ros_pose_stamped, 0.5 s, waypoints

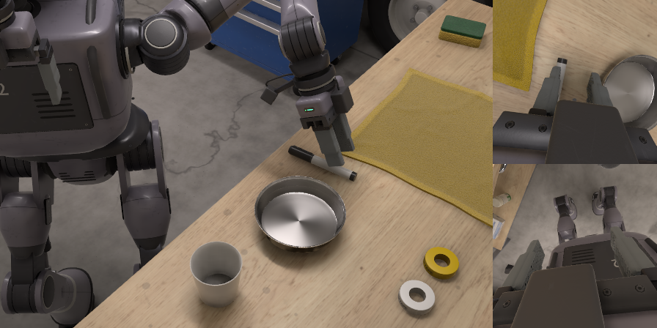R 274 54 237, 0 0 -100, 0 -100 0, 94. L 268 550 70, 37 32 -87, 82 -56 14, 39. Camera 933 335 754, -69 5 -72, 8 100 0
right_pose: {position: {x: 0.2739, y: 0.0537, z: 0.2374}, orientation: {x: 1.000, y: 0.001, z: 0.000, w: 0.000}}
right_gripper: {position: 0.0940}
left_pose: {position: {x: 0.2682, y: 0.5497, z: 0.0698}, orientation: {x: -0.847, y: -0.467, z: -0.248, w: 0.054}}
left_gripper: {position: 0.0390}

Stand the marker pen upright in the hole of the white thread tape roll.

right_pose: {position: {x: 0.2739, y: 0.0536, z: 0.2375}, orientation: {x: 1.000, y: 0.001, z: 0.000, w: 0.000}}
left_pose: {position: {x: 0.2294, y: 0.5211, z: 0.0608}, orientation: {x: -0.884, y: -0.445, z: -0.133, w: 0.056}}
